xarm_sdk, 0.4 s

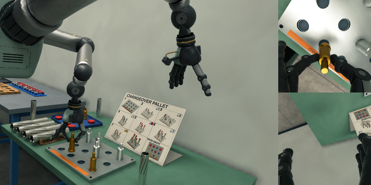R 562 -427 425, 35 0 -94, 1 100 0, 126, tips 0 -75 145, 23 74 147, 0 74 147, -23 74 147. L 305 -9 96, 1 1 -100, 82 -57 0, 17, tips 0 18 143, 23 -81 144, 0 -17 145, -23 -86 142. Base. Camera -30 -970 524, 56 81 -18, 83 -55 12
right.set_servo_cartesian([562.3, -427.0, 424.9, 179.7, 20.4, 179.5])
right.set_gripper_position(850)
right.move_thumb(0.0, -75.3, 145.1)
right.move_index(23.0, 73.7, 146.7)
right.move_middle(0.0, 73.7, 146.7)
right.move_ring(-23.0, 73.7, 146.7)
left.set_servo_cartesian([304.9, -9.4, 95.7, -179.9, -0.8, 55.0])
left.set_gripper_position(117)
left.move_thumb(0.0, 18.5, 143.4)
left.move_index(23.0, -81.4, 144.1)
left.move_middle(0.0, -16.6, 145.1)
left.move_ring(-23.0, -86.5, 141.6)
base.move(0.0, 0.0, 0.0)

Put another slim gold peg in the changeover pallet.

right.set_servo_cartesian([562.6, -425.9, 425.3, 179.7, 20.4, 179.6])
right.move_index(23.0, 73.6, 146.8)
right.move_middle(0.0, 73.6, 146.8)
left.set_servo_cartesian([304.9, -8.4, 94.1, -180.0, -0.6, 55.0])
left.set_gripper_position(19)
left.move_thumb(0.0, -7.7, 129.9)
left.move_index(23.0, -81.1, 144.3)
left.move_middle(0.0, 22.7, 121.1)
left.move_ring(-23.0, -86.4, 141.7)
base.move(0.1, 0.2, 0.0)
